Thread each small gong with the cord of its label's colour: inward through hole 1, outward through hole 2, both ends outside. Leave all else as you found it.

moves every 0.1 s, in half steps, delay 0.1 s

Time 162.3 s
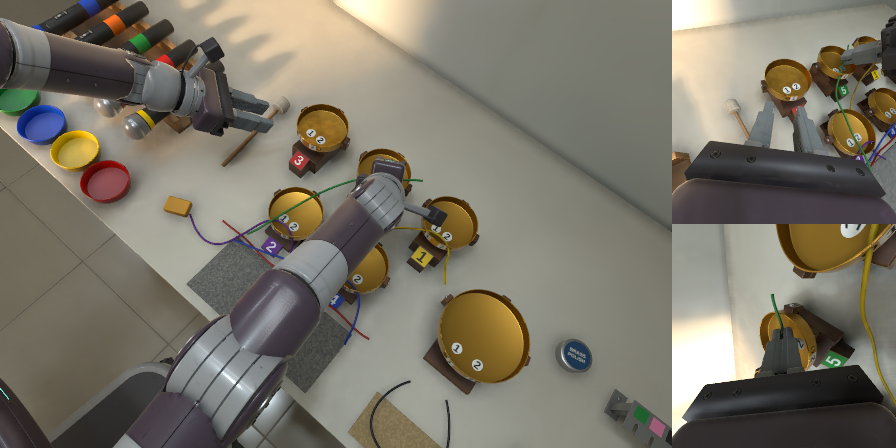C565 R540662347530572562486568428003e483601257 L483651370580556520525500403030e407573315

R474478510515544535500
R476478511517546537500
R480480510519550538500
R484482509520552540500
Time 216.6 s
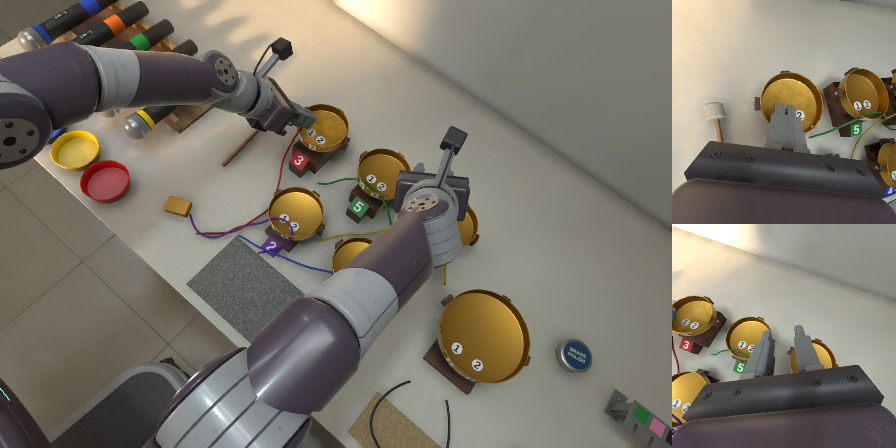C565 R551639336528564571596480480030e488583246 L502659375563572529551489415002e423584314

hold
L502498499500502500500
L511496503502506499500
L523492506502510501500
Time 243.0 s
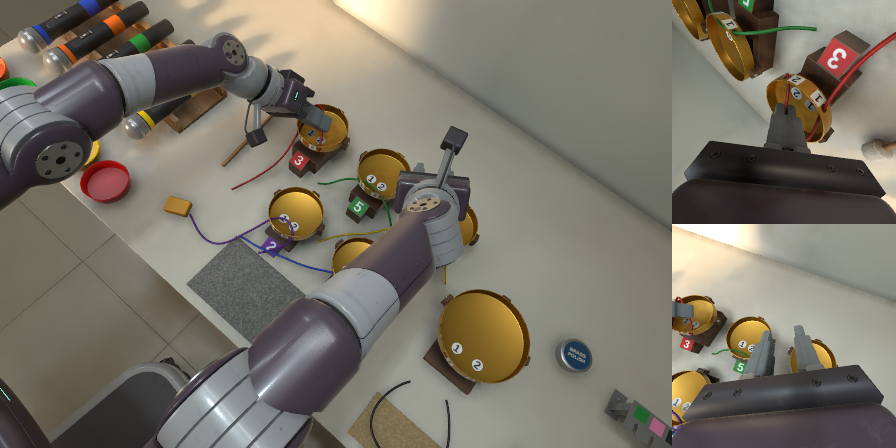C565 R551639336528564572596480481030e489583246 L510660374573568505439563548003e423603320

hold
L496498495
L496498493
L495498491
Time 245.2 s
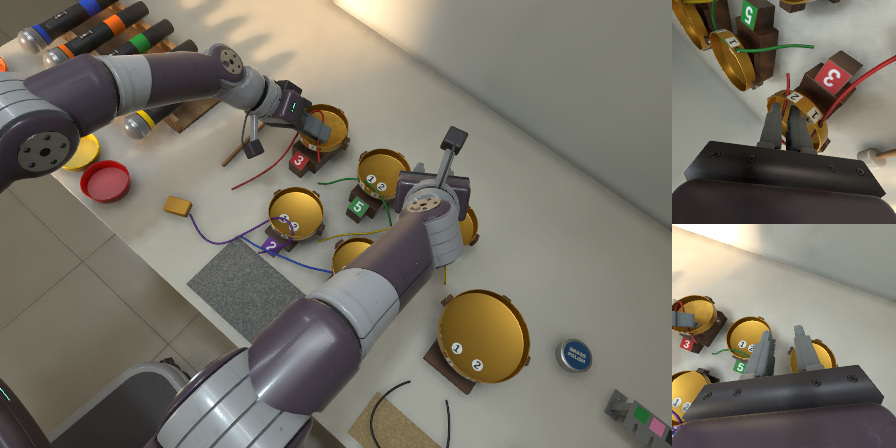C565 R551639336528564572596480481030e489583246 L509661369573568505438563548013e423596318

L495488497
L493482496502498501500
L492474494506494507500
L493476492511488516500
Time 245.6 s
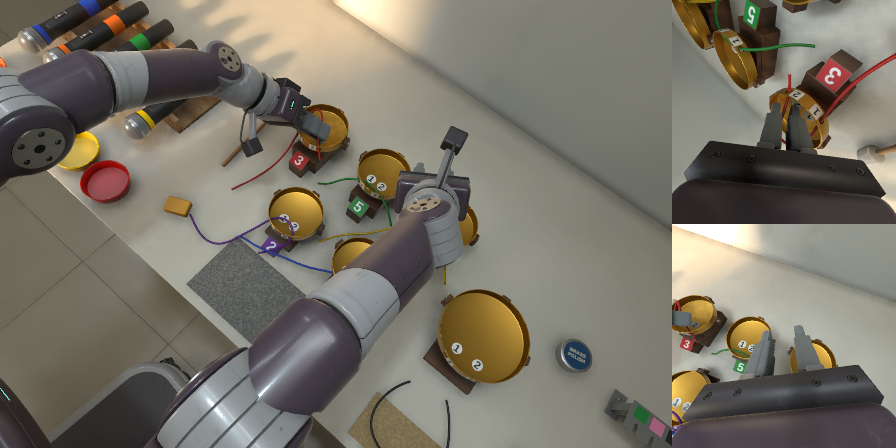C565 R551639336528564572596480481030e489583246 L509659369573568506438562548013e423593318

L494486487518482526500
L495494485524476533500
L495496483527472536500
L497496482528472538500
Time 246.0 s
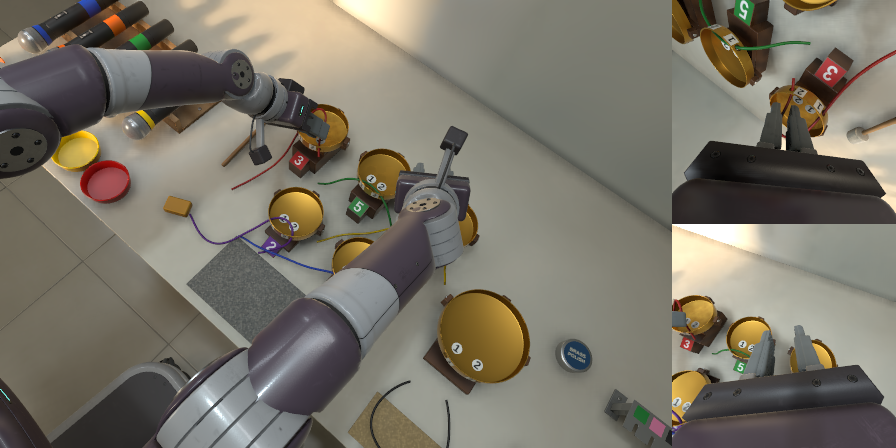C565 R551639336528564572596480481030e489583246 L508656367559578523423545545013e426583310

L495494485528472538500
L494494487527472536500
L495492491522478527500
L496494495518484518500
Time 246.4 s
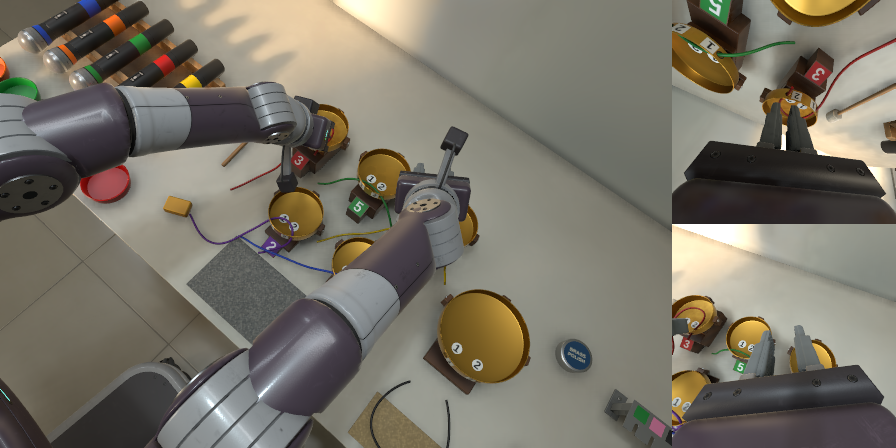C565 R551639336528564572596480481030e489583246 L507656364530583548407514534013e434584300

L495496497509492510500
L495498497
hold
hold
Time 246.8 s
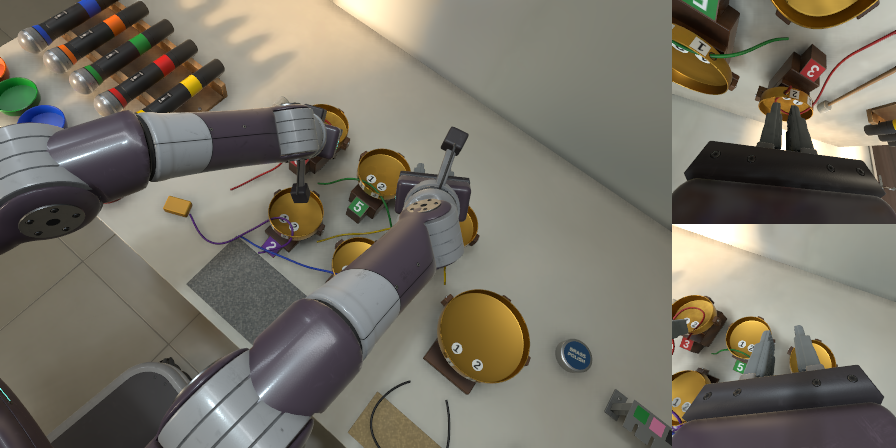C565 R552639336528564572596480481030e489583246 L507655363520581555404504528013e438588298

hold
hold
L498500501
hold
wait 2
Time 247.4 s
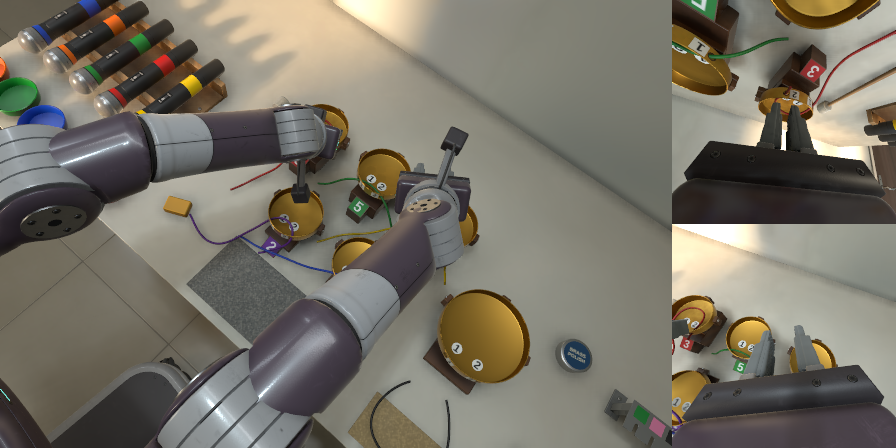C565 R552639336528564572596480481030e489583246 L507655363520581556404504528013e438589298

L494502493501504502500
L492506488501508502500
L487512479499514502500
L483518472499518504500
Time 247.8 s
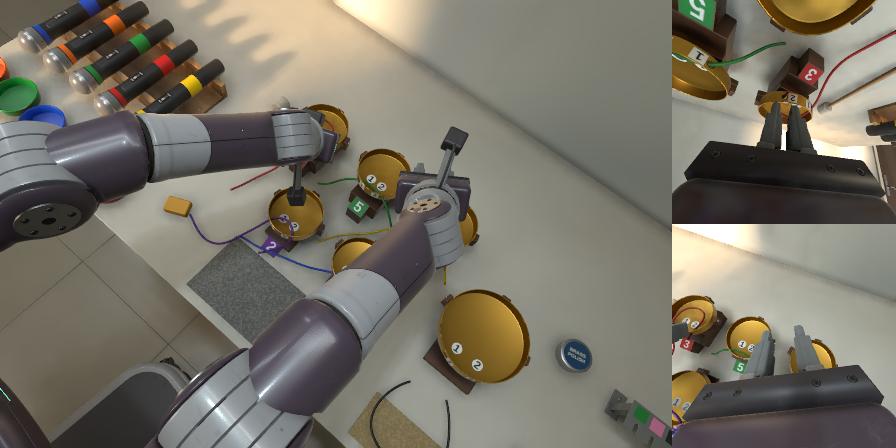C565 R552639336528564572596480481030e489583246 L506657362521581555405503532013e437587297

L484520475499518504500
L489522484499514504500
L494520495
L499520502
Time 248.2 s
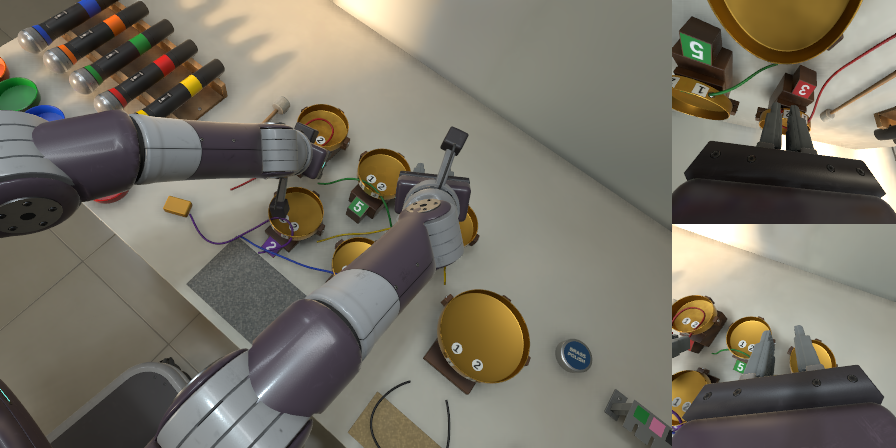C565 R551639336528564572596480481030e489583246 L504662358525582552410500543013e436582296

L502518508
L502514508
L499510504
L499504502
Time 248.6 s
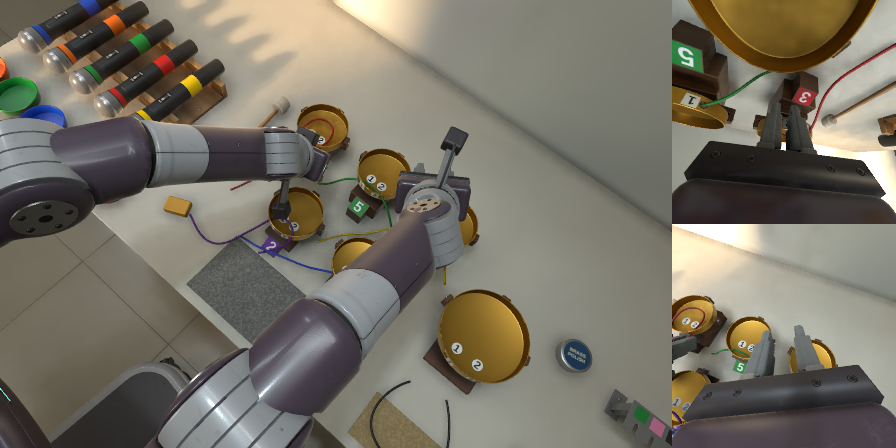C565 R552639336528564572596480481030e489583246 L505666359524582552410500543013e437587298

L498502501
hold
hold
L498498499500500500488
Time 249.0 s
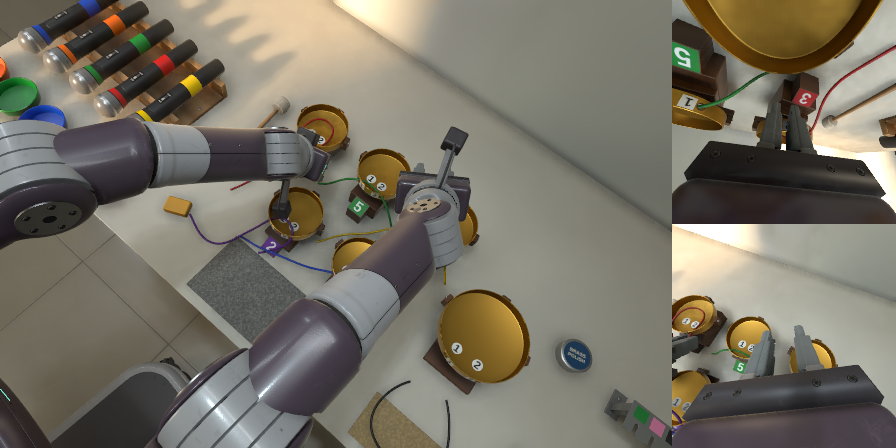C565 R551639336528564572596480481030e489583246 L505666360524582552410500543013e437588298

hold
hold
hold
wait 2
L496498493
